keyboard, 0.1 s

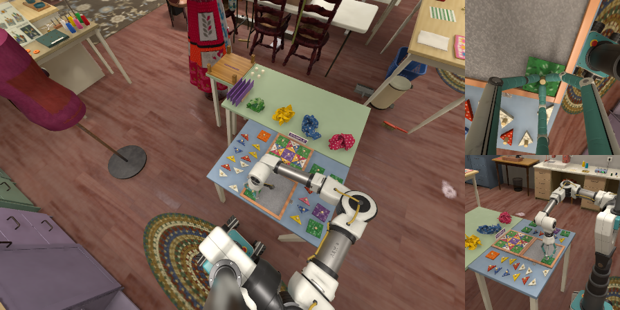R 112 995 266, 0 100 0, -75 0 -66, 14, tips 0 -13 199, 12 7 199, -12 7 199. Base. Camera 1033, -1 89 45, 100 1 0

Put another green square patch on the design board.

> d11 r7 w3 z18 thumb 0 -6 0 index 5 3 0 middle -5 3 0
